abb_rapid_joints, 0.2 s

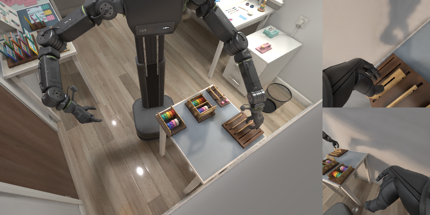R joints 7 69 -19 90 112 -61 -13, 425 -352 252, -35 53 -77, 92 35 -18, 39, tips 12 4 104, 12 74 105, 5 37 62, -8 34 56, -18 33 50. L joints 40 43 -54 44 55 -38 23, 564 469 84, -14 -6 -99, -92 -36 15, 18, tips 13 -24 105, 19 -54 105, 5 -54 105, -8 -34 56, -18 -33 50. Torso joints 920. Base. Camera 906 -140 986, -53 12 -84, 21 98 1
T_ROB_R: MoveAbsJ [7.2,69.0,-19.4,89.5,111.7,-61.4,-13.3], vmax, fine, tool0;
T_ROB_R: g_MoveTo 38.8;
T_ROB_R: Set_thumb [12.3,4.1,104.4];
T_ROB_R: Set_index [12.0,74.4,105.2];
T_ROB_R: Set_middle [5.4,36.6,62.4];
T_ROB_R: Set_ring [-8.4,33.6,55.6];
T_ROB_R: Set_little [-17.6,33.3,49.9];
T_ROB_L: MoveAbsJ [40.4,43.4,-54.0,43.6,55.4,-37.5,23.2], vmax, fine, tool0;
T_ROB_L: g_MoveTo 18.2;
T_ROB_L: Set_thumb [12.6,-23.6,104.7];
T_ROB_L: Set_index [19.5,-54.2,104.9];
T_ROB_L: Set_middle [5.1,-54.4,105.2];
T_ROB_L: Set_ring [-8.3,-34.0,55.5];
T_ROB_L: Set_little [-18.0,-32.9,50.3];
Set_torso [920.5];
Set_base [0.0,0.0,0.0];

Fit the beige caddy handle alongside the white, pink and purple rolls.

T_ROB_R: MoveAbsJ [7.2,69.0,-19.5,89.5,111.7,-61.4,-13.3], vmax, fine, tool0;
T_ROB_R: g_MoveTo 39.2;
T_ROB_R: Set_thumb [12.3,4.2,104.4];
T_ROB_R: Set_index [12.0,74.5,105.2];
T_ROB_R: Set_middle [5.5,36.6,62.5];
T_ROB_R: Set_ring [-8.4,33.7,54.9];
T_ROB_R: Set_little [-17.4,33.3,50.1];
T_ROB_L: MoveAbsJ [40.3,41.7,-53.9,40.6,55.9,-36.0,21.7], vmax, fine, tool0;
T_ROB_L: g_MoveTo 18.1;
T_ROB_L: Set_thumb [12.7,-23.6,103.9];
T_ROB_L: Set_index [19.2,-54.1,104.9];
T_ROB_L: Set_middle [5.2,-54.6,105.2];
T_ROB_L: Set_little [-17.8,-32.9,50.4];
